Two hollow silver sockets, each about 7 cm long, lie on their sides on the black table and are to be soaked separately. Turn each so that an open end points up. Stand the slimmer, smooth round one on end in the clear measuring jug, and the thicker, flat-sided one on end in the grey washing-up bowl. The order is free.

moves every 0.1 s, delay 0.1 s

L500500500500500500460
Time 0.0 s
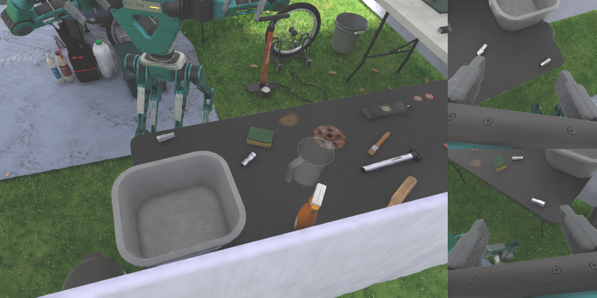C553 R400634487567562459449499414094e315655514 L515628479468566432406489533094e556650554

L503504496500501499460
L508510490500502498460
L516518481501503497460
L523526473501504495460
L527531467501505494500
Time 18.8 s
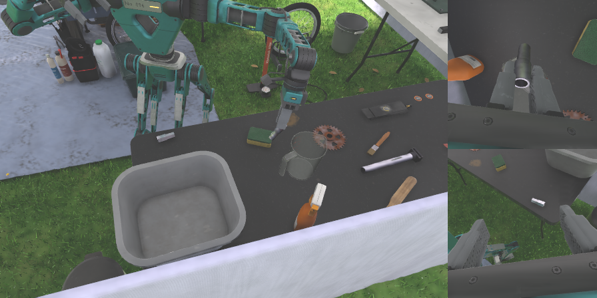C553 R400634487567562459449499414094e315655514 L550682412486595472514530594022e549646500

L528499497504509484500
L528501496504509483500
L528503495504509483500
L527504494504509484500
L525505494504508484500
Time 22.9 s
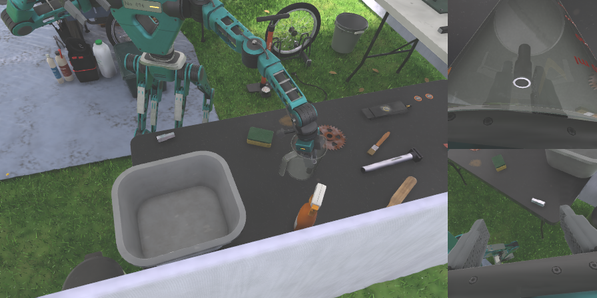C553 R400634487567562459449499414094e315655514 L581723405529594484549500587027e529660477

L495472503
L494460505
L492452505
L484454505500500500526
L470467507
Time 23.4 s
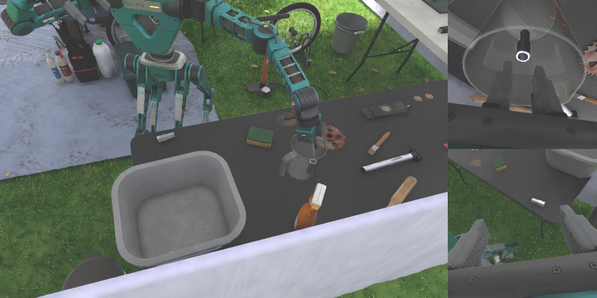C553 R400634487567562459449499414094e315655514 L578705406530594483549500587027e539651485

L457480508499499500500
L450491507496497500500
L446497507494495500500
L445501508493494500500
L446504509493493500500
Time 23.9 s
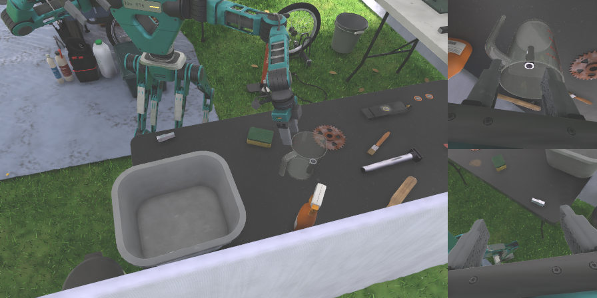C553 R400634487567562460449499414094e315655514 L555694411531593479545505589053e546648495

L446506509494492500500
L446508509496492500500
L446509509497491499500e489498484
L447509510497490499500e486497480
L448509511498490499500e482500476
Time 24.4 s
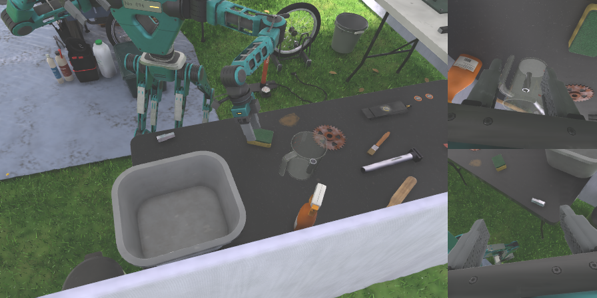C553 R400634487567562459449499414094e315655514 L526698416536590474531514594053e545649493

L449511511499490498500e478500474
L449512511500489498500
L448512512501488497500
L449513512501488497500
L449513512502488497500e459503471
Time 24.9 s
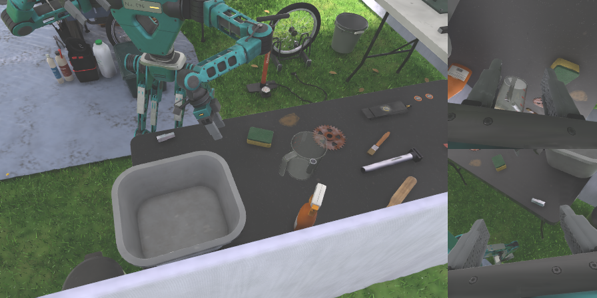C553 R400634487567562459449499414094e315655513 L497703423545587481512515598053e531649478

L449514512503488496500e452495472
L449515513504487495500e445489474
L450514513504486495500e440488478
L451515514505487494500e438492484
L450516514505487494500e435500489
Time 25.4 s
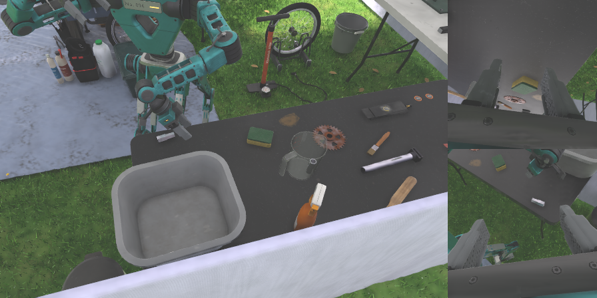C553 R400634487567562459449499414094e315655514 L469711430555583498489509599053e502646463

L450516513506486494500e433507495
L452517513506486493500e433517501
L458515512506488493500e441525507
L471512509505492495500e459522509
L484507505502495498500
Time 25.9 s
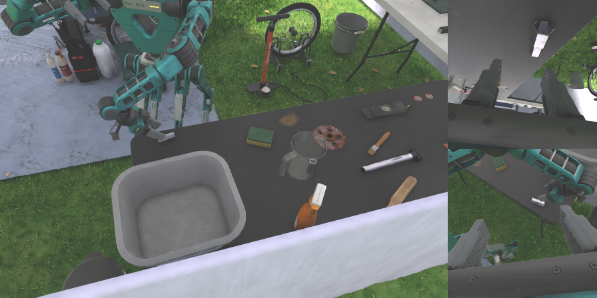C553 R400634487567562459449499414094e315655514 L443720438563574523465501594053e466653462

L493503502501497499500
hold
hold
hold
hold
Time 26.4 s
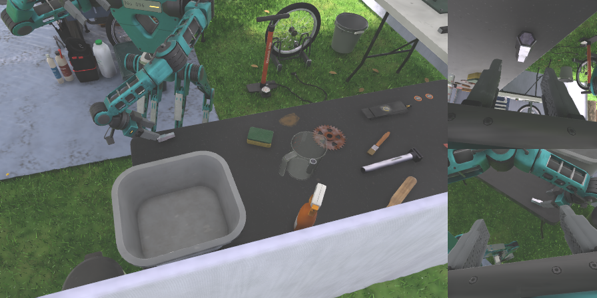C553 R400634487567562459449499414094e315655514 L439722439564572528460500592053e460657464

hold
hold
L501500499
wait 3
L502506501
L504512503
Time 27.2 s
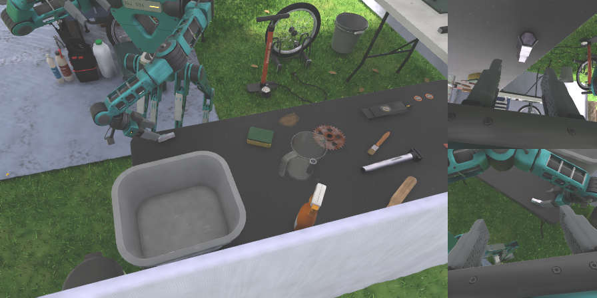C553 R400634487567562459449499414094e315655514 L439722439564572528460500592053e460657464

L505518504
L506521503
L506520502
L505517502
L503512502
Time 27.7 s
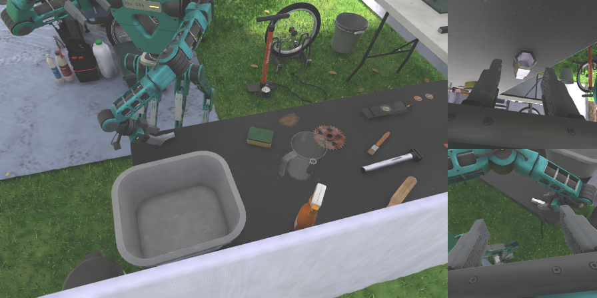C553 R400634487567562459449499414094e315655514 L442732440564572528460500592053e461661464

L502507501
L501503500
hold
L500500500500500500460
L500500500500500500460
L500500500500500500460
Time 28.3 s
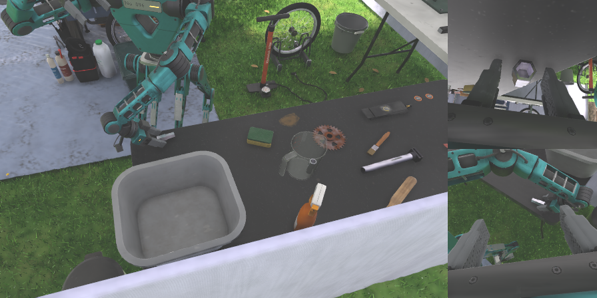C553 R400634487567562459449499414094e315655514 L443735441564572528460500592053e462664464

hold
L500500500500500500460
L500500500500500500465
hold
hold
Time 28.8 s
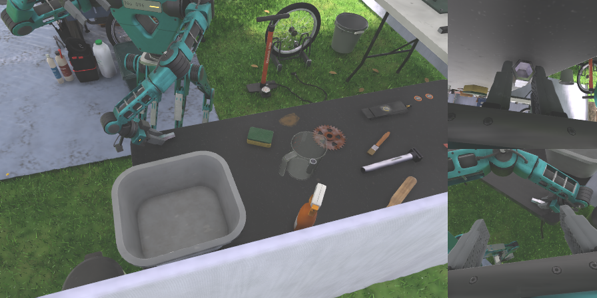C553 R400634487567562459449499414094e315655514 L443735441564572528460500592027e462664464

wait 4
L499500501
hold
hold
hold
L500492499495499503500
L500483498491497506500
L500475496488496509500
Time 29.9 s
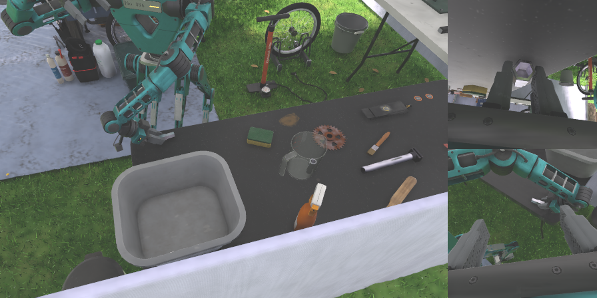C553 R400634487567562459449499414094e315655514 L443734441562574526460502591027e464662463

L500471495486496510500
L502469493486496510500
L503470491486496510500
L505471488486496511500
L506470486486496511500
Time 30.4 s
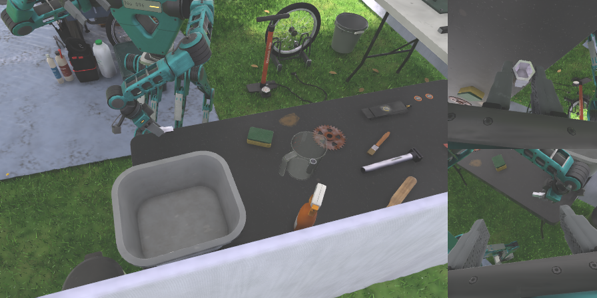C553 R400634487567562459449499414094e315655514 L443719437545589509451517586027e482645460

L508470484487496511500
L509471483487496512500
L512472480487496512500
L514472477487496512500e532486512
L515473475487496513500
